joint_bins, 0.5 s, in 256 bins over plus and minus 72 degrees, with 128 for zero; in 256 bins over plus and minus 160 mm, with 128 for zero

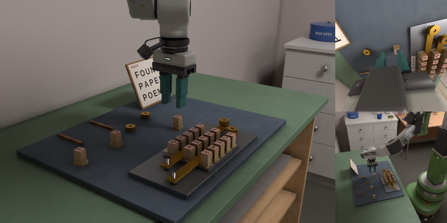R joints -41 90 123 105 -81 -58 33, 716 -46 84, 0 0 -100, -99 17 0, 34. Torso joints 505. Base. Camera 335 718 385, 43 -83 -36, -89 -46 0

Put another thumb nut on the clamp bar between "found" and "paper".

136 118 121 97 120 123 58 91 128 128 128 128
